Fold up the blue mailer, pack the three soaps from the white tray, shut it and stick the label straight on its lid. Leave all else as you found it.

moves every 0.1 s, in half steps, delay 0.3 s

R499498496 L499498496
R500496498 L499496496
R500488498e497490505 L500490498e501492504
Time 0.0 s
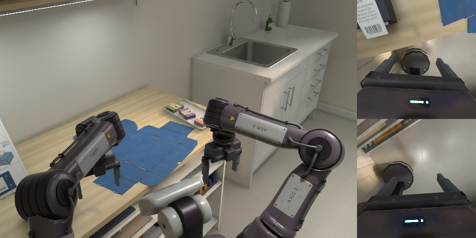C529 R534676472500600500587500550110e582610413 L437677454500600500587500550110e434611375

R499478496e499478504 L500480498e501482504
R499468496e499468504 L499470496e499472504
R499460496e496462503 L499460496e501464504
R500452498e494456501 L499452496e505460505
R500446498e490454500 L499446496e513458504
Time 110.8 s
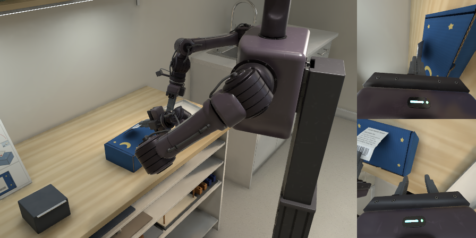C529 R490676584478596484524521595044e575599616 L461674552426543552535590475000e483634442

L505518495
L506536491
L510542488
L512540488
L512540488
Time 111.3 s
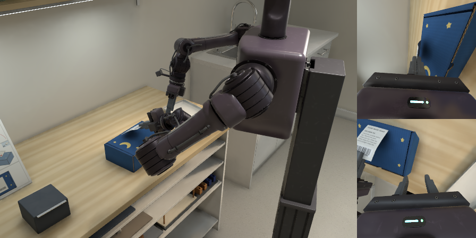C529 R490676584478596484524521595044e575599616 L461677551426543552535590475000e483635442

L512536490500500500514
L509518492
L506498497
hold
hold
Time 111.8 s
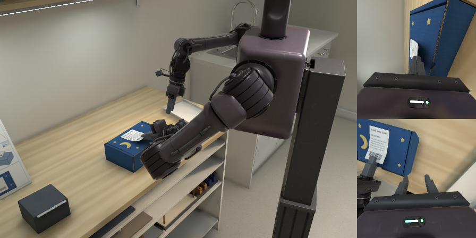C529 R490676584478596484524521595044e575599616 L464687549426543552535590475000e486638442

hold
L507496495
L527488481
L541480470500500498500
L520478486491500485500
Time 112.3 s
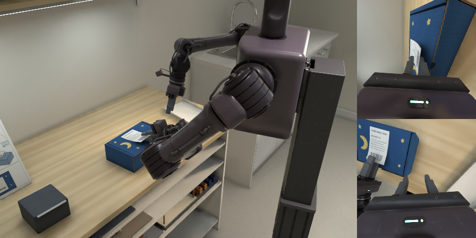C529 R490676584478596484524521595044e575599616 L464687549426543552535590475014e486638442

L486478511481500475500e523522463
L455486529479500474500
L436500537483500475500
L425508545483500475500
L418512550483500473500
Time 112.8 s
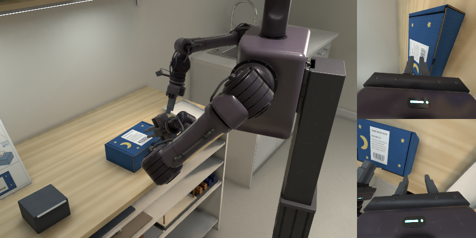C529 R490676584478596484524521595044e575599616 L466682548432556547546583467014e487639438

L431514546485500476500
L464518525491500485500
L487520507
L496522499
L500518498
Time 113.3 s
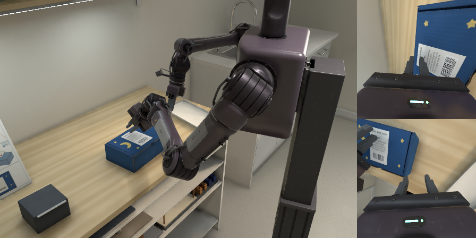C529 R490676584478596484524521595044e575599616 L447685561447576537562564456014e501648452

L500510500
L500504500
L498492500
L509484492
L541488470
